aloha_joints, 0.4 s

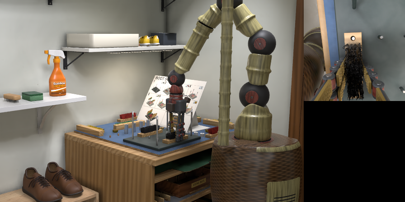R joints -44 -6 34 122 -1 29 -68, 294 248 53, 1 -1 -100, 92 39 1, 33. Torso joints 202. Base. Camera -1406 1107 541, 91 -39 -17, -40 -92 1
[-0.761, -0.100, 0.598, 2.137, -0.020, 0.502, -1.190, 0.25, 0.202, 0.000, 0.000, 0.000]

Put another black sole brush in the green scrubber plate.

[-0.761, -0.098, 0.598, 2.134, -0.021, 0.503, -1.191, 0.33, 0.202, 0.000, 0.000, 0.000]
